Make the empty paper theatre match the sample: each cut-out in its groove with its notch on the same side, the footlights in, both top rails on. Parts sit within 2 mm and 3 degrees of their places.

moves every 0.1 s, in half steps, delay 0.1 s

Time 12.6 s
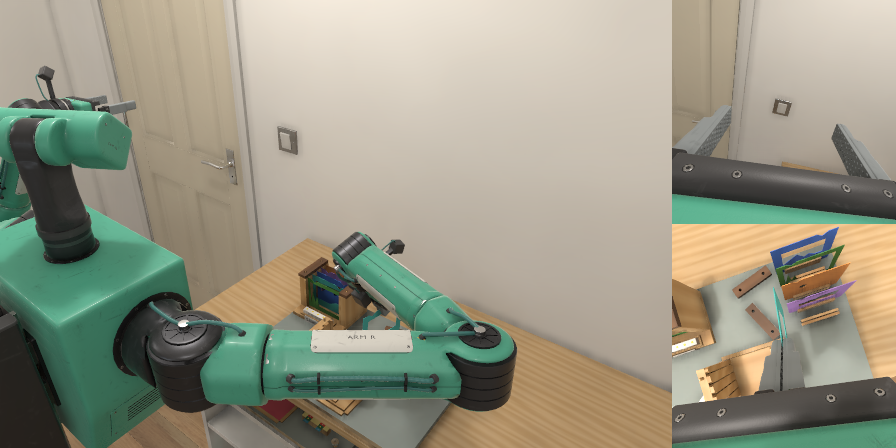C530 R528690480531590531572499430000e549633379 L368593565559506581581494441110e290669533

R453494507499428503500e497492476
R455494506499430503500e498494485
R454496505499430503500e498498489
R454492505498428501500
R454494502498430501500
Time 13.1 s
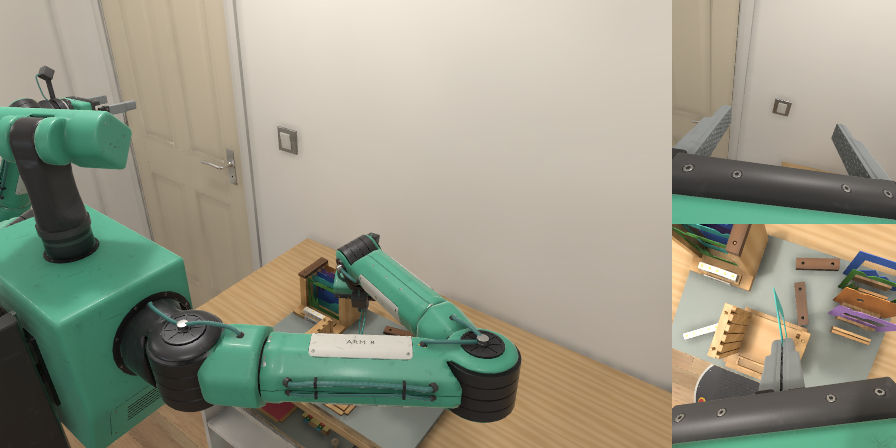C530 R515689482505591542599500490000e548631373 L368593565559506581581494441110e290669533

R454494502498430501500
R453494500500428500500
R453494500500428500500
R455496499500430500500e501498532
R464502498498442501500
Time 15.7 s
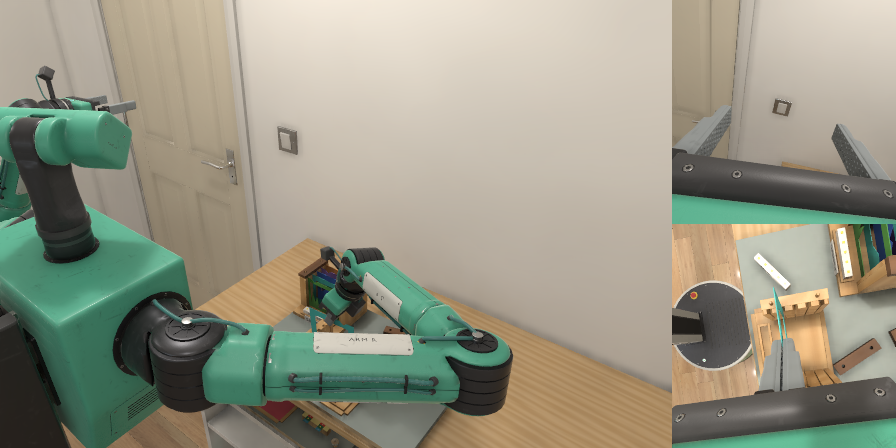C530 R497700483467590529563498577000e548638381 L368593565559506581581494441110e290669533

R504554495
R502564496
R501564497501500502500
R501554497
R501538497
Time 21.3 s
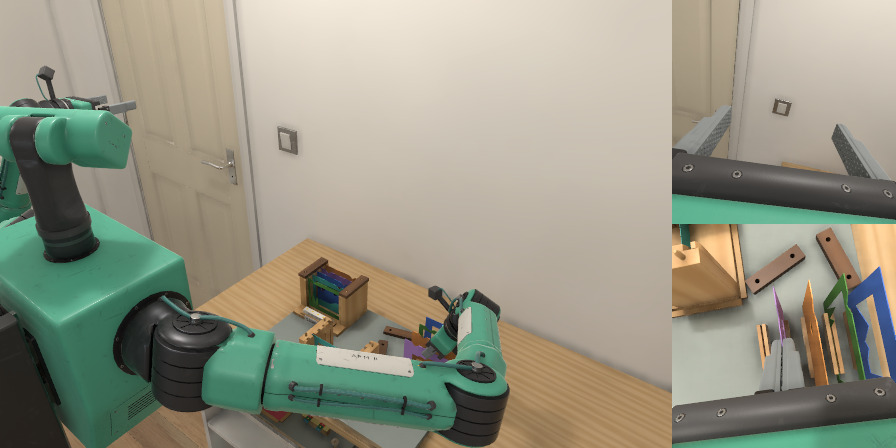C530 R555724480463587532564498577000e547649377 L369593565559506581581494441110e290669533

R499454498
R499434498
R497414499
R491406501e504462495
R474416504499498498500
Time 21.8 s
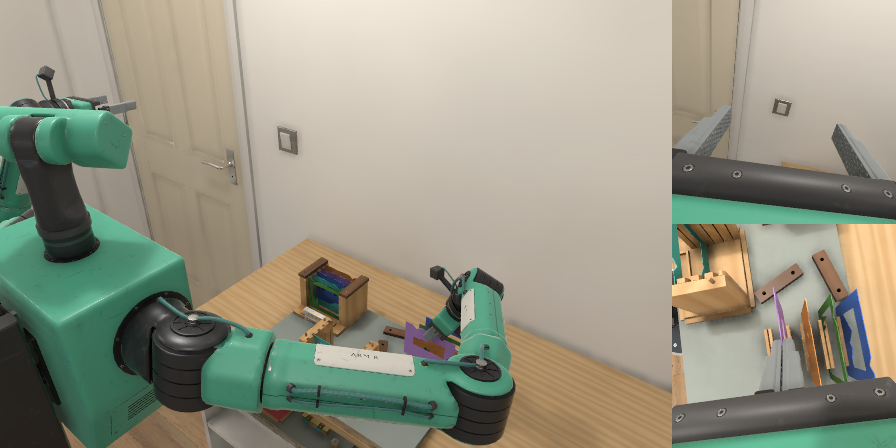C530 R555708480463587533564498577000e548644374 L369593565559506581581494441110e290669533

R451434508
R427456514496500498500
R410472517495500496500
R399482519495500496500
R395484519498500497500
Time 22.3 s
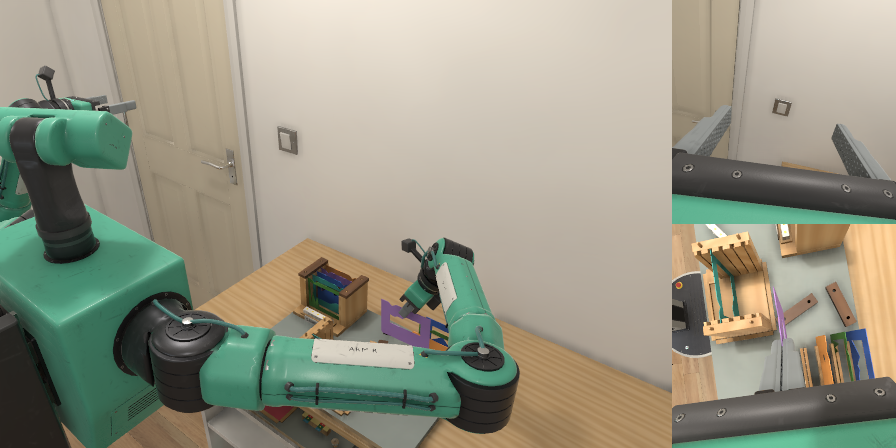C530 R538695484466589530563498577000e548637374 L368593565559506581581494441110e290669533

R393486520497500495500e503486536
R397486520495500496500e503480545
R404486518496500498500
R418488515498500497500
R438490509
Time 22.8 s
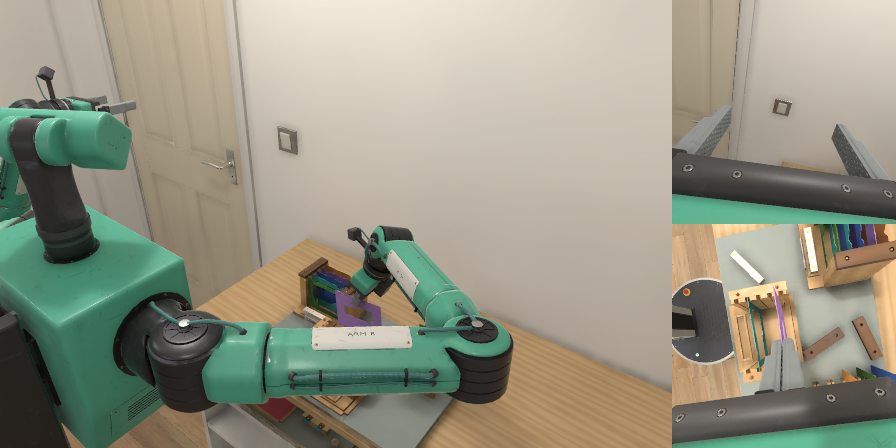C530 R511691490470591527564498577000e549634383 L368593565559506581581494441110e290669533

R460494503499500498500
R484496500
R495498499
hold
hold
R501510497499498503500
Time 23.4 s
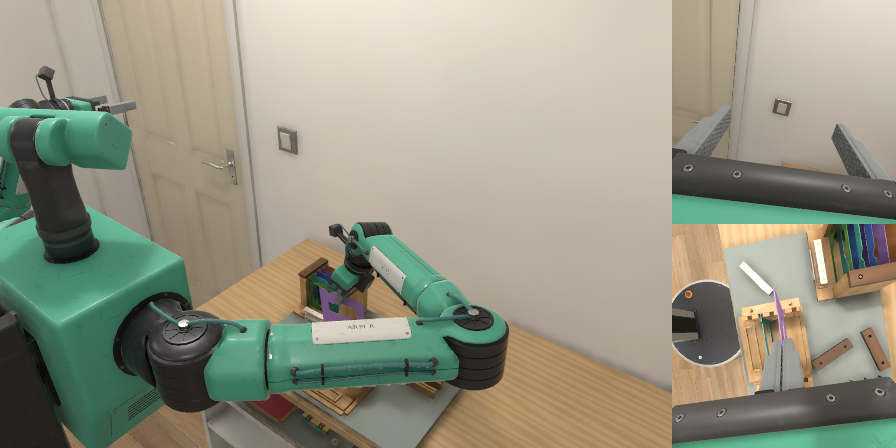C530 R503690491471592527564498577000e549633388 L368593565559506581581494441110e290669533

R500520496
R500524496
R501520497
R499516498
R499510498
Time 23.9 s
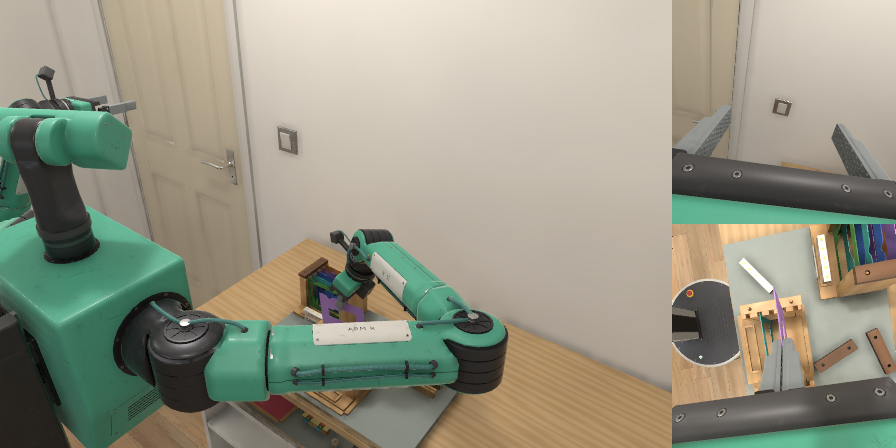C530 R503695491469592526563499578000e549635388 L368593565559506581581494441110e290669533

R497508499
R497506499
R499508498501500502500
R501510497503500505500
R503512493506500506500
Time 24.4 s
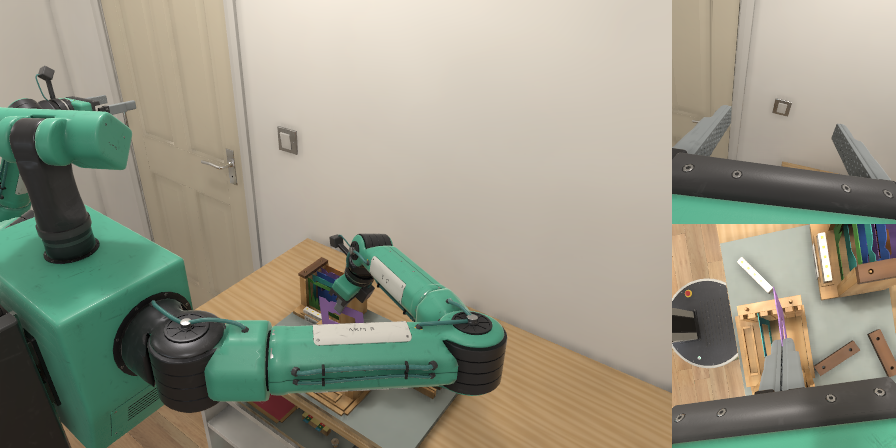C530 R503698491469591526563499578000e549636388 L368593565559506581581494441110e290669533

R505516492507500508500
R505528492508500509500
R506540494508500509500
R504554495
R502564496501500502500e498520508
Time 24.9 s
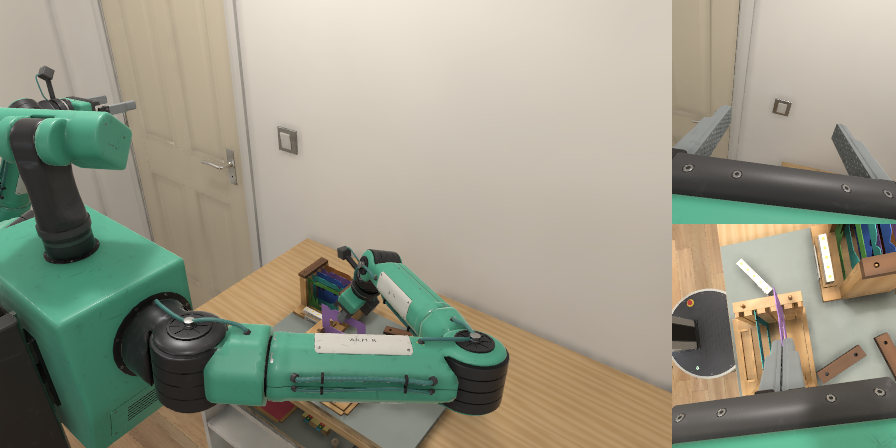C530 R505705490463587532563499578000e548642383 L368593565559506581581494441110e290669533

R499564498e497522511
R499554498e497526507
R498538497e498516508
R501522497e499510505
R501508497e499504503
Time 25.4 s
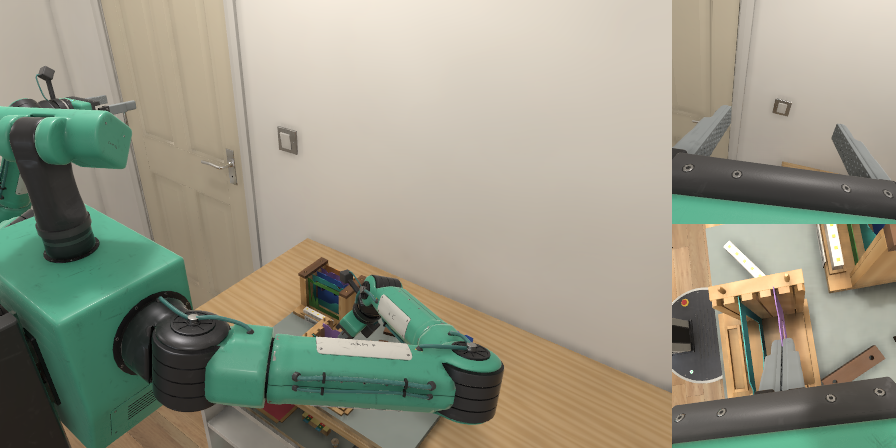C530 R505720490462587532563499578000e548647385 L368593565559506581581494441110e290669533

hold
hold
R499498498500500500510
R499498498500500500509
hold
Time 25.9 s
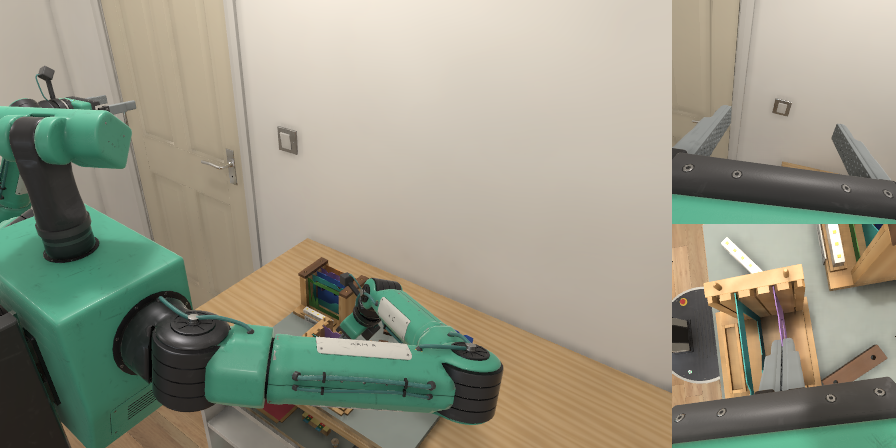C530 R505721490462587532563499578006e548648385 L368593565559506581581494441110e290669533

hold
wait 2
R499490498
R501478497
R501458497500502500500
R503440498500506500500
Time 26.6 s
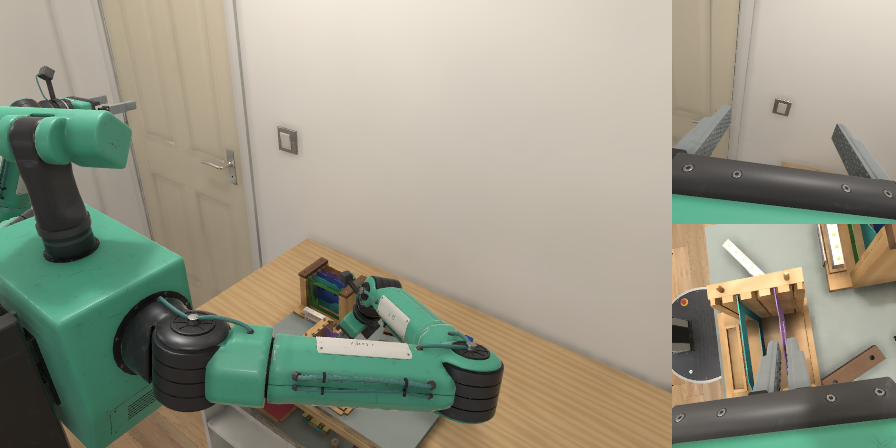C530 R505719490462587532563499578008e548647385 L368593565559506581581494441110e290669533

R512438500500516500500
R520446502500530500500
R532468502500548500500
R542488503500560500500
R546500503500568500500e500488481
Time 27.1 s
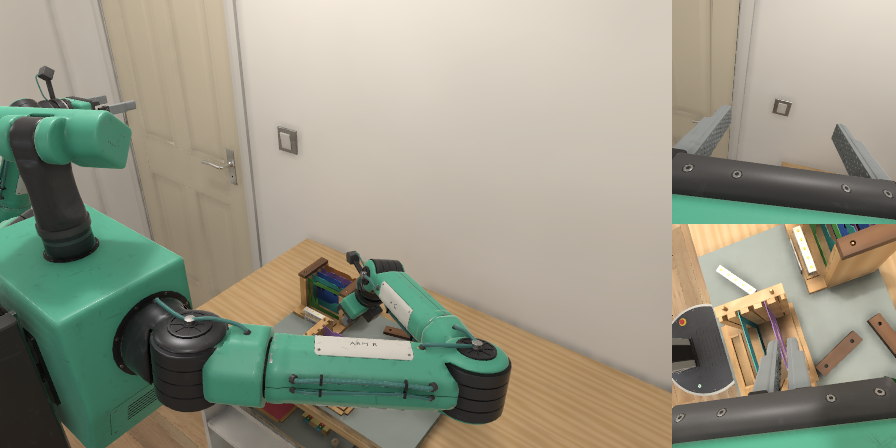C530 R509706491470587540579499561008e548641380 L368593565559506581581494441110e290669533

R548504502500572500500
R549504501500574500500
R550504498499572498500
R550504498499572498500
R550504498502574499500
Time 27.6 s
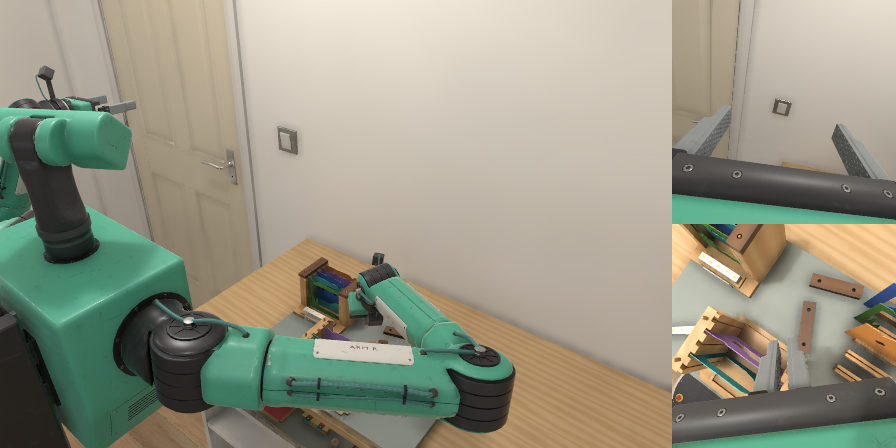C530 R523707491500587550600499500008e548641376 L368593565559506581581494441110e290669533

R549504496502572499500e500510523
R550504493499574498500e501508532
R550504493499574498500e500510539
R547504493499572498506e500512542
R546504491499572498500e497516546
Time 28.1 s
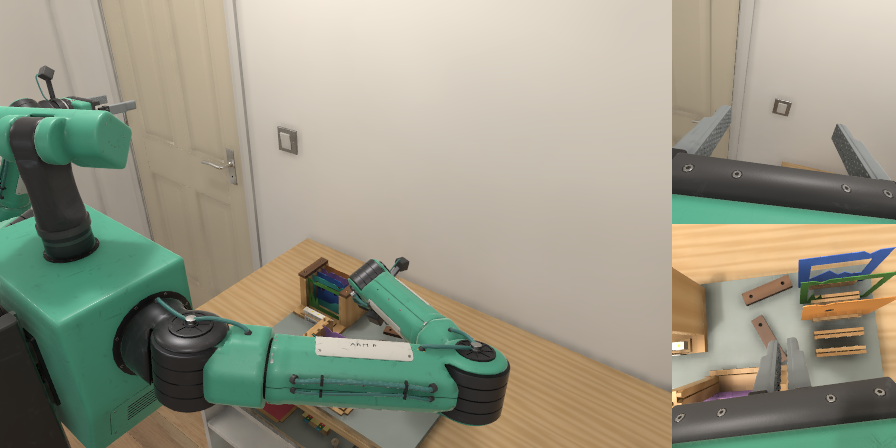C530 R536708491532586539578500437008e548643382 L368593565559506581581494441110e290669533

R545504489499574498500e497514549
R545504489499574498500e496510551
R543502490499572498500
R542502489499572498500
R541504487499574498500
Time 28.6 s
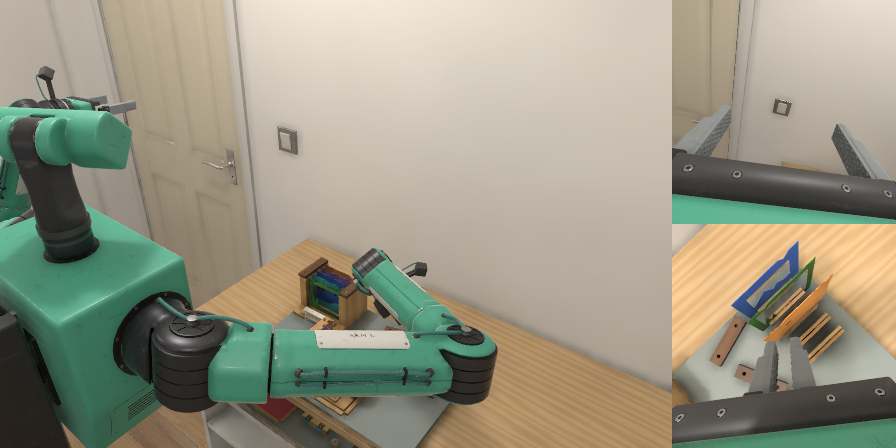C530 R549710489550586510521499402014e547647394 L368593565559506581581494441110e290669533

R539504488501574497500
R538504489501572497500
R534504491499566498500
R530502491500556500506e490506541
R521500492500542500500
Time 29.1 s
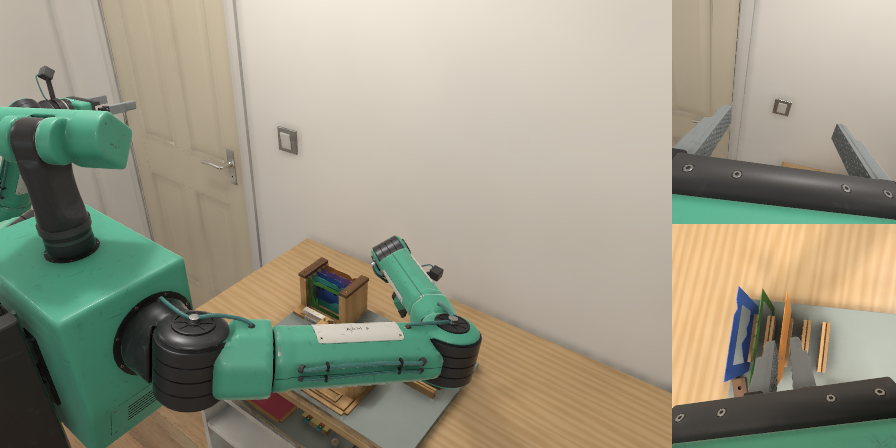C530 R559711486546586477456500410014e544651406 L368593565559506581581494441110e290669533

R513498494499526498500
R505500497500512500500
hold
hold
hold
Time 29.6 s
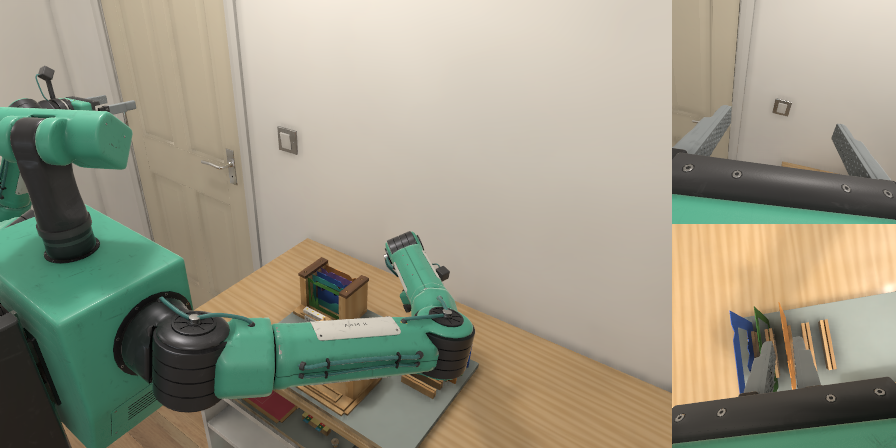C530 R562711486539586468437499422020e543652410 L368593565559506581581494441110e290669533

hold
R500504496501500497500
R500512496
R500526496
R501536497502500499500
R499542498
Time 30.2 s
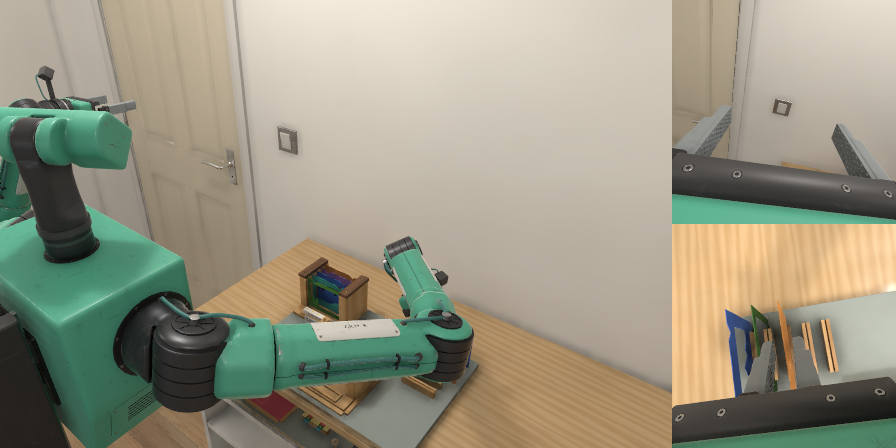C530 R562716485540586468437500422020e543653410 L368593565559506581581494441110e290669533

R498540497
R500528496
R501518497
hold
R499502498
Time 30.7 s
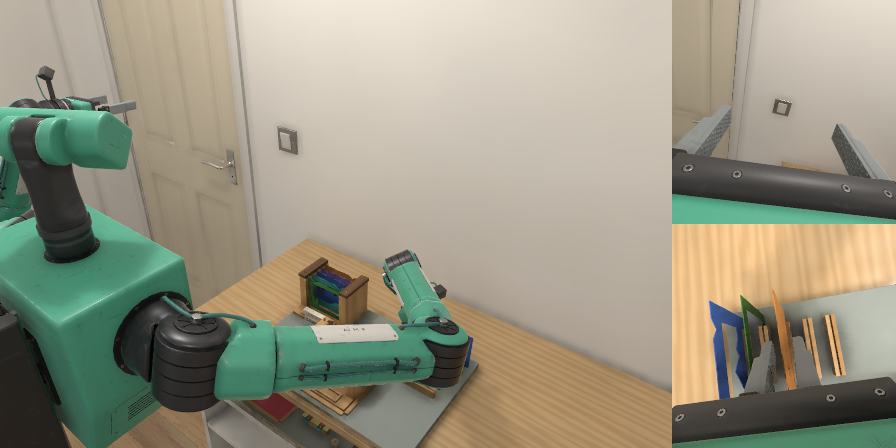C530 R562724485540586468437501422020e542657411 L368593565559506581581494441110e290669533

R499498498500500500480
hold
R501498497
hold
hold
hold
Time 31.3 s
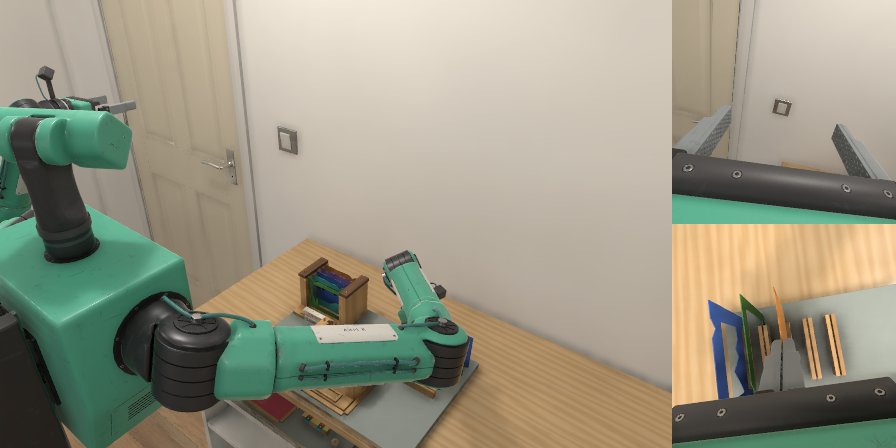C530 R562724485540586468437501422000e542657411 L368593565559506581581494441110e290669533

R499490498
R499478498
R501454497
R501434497
R499416498500498500500
R497406499500494500500
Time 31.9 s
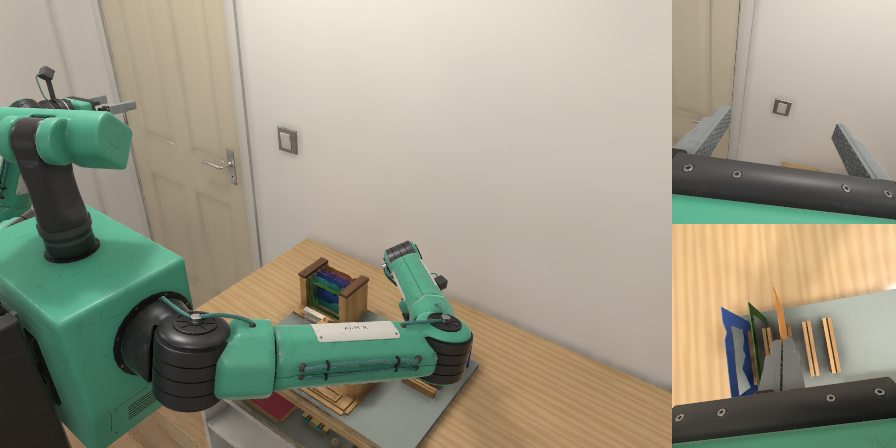C530 R562715485540586468437501422000e543654410 L368593565559506581581494441110e290669533

R491416501500482500500
R485438502500470500500
R477462504501454502500
R467480508502438503500e509478469
R463490508500430504500
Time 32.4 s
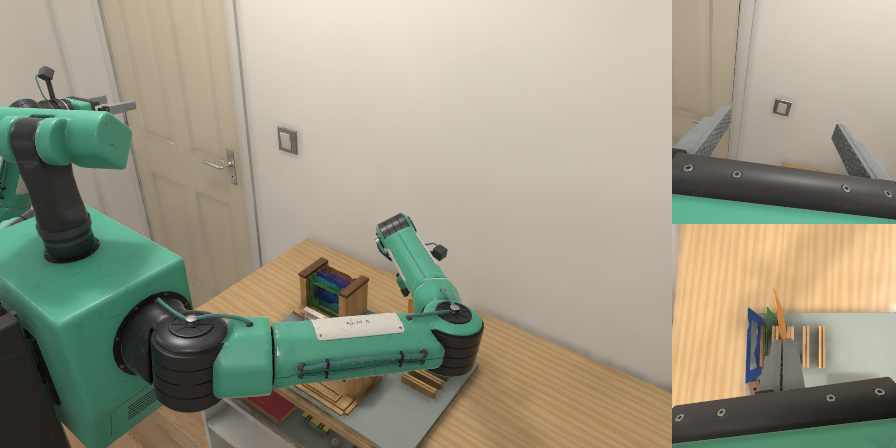C530 R559697486546586478456501410000e546645405 L368593565559506581581494441110e290669533

R461492509500430504500
R460496510500428504500
R458496511499428503500
R457494510499428503500
R455494511500428504500e504492460
